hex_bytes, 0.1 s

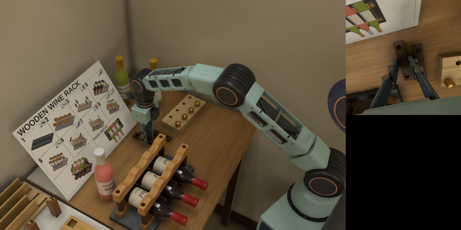R -94 1046 930, 0 100 0, 47 0 88, 30. Base. Camera 1070, 0 71 71, 100 0 0

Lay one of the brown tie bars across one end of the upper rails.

8008008007F68067FFE31800800800
